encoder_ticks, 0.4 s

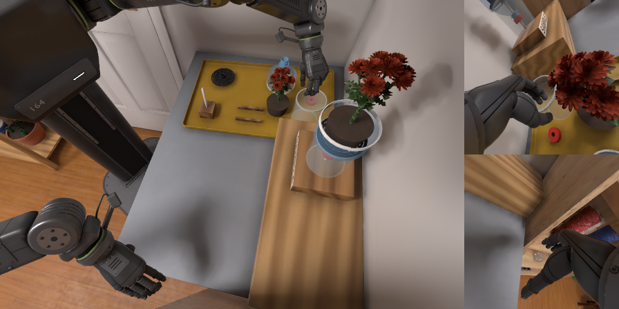R joints 85 47 -96 111 -133 69 -105, 547 -149 127, 0 0 -100, 100 0 0, 81, tips 13 -10 103, 18 89 104, 3 90 105, -11 90 102, -24 88 86. L joints 108 19 133 67 -91 -69 -118, 547 490 114, 1 0 -100, -84 54 -1, 24, tips 13 -21 104, 20 -58 105, 5 -58 105, -8 -33 56, -18 -33 50. Torso joints 690. Base. Camera 728 -19 680, -33 31 -89, 76 64 -6
3016,2577,957,3316,539,2837,849,81,13,-10,103,18,89,104,3,90,105,-11,90,102,-24,88,86,3273,2265,3562,2808,1012,1263,702,24,13,-21,104,20,-58,105,5,-58,105,-8,-33,56,-18,-33,50,690,0,0,2048

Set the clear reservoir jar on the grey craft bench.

3016,2577,957,3316,540,2837,849,81,13,-10,103,18,89,104,3,90,105,-11,90,102,-24,88,86,3247,2271,3572,2793,1023,1270,696,20,13,-24,104,20,-56,105,5,-55,105,-8,-33,56,-18,-34,50,690,0,0,2048
